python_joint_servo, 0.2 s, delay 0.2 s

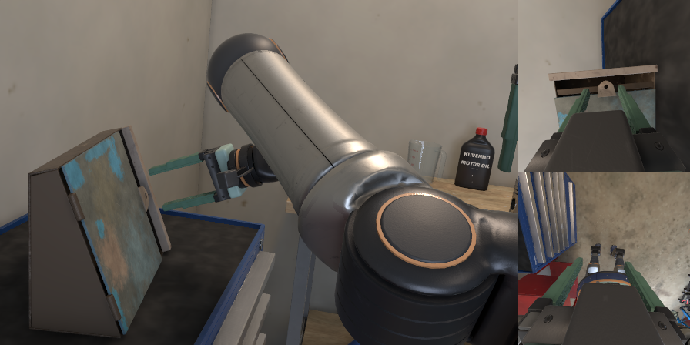R joints 136 -1 -96 72 136 -98 75, 342 62 290, 0 0 -100, 0 -100 0, 80. L joints -60 143 25 73 -116 81 -144, 541 583 134, 10 92 -39, 7 -40 -91, 54. Torso joints 387. Camera -319 286 404, 96 15 -24, 18 -98 10
right.servo_j([2.379, -0.026, -1.672, 1.262, 2.379, -1.706, 1.303])
right.gripper.move(0.080)
left.servo_j([-1.048, 2.499, 0.430, 1.271, -2.029, 1.411, -2.505])
left.gripper.move(0.054)
torso.move(0.387)

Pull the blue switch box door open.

left.servo_j([-1.097, 2.481, 0.416, 1.195, -2.038, 1.334, -2.533])
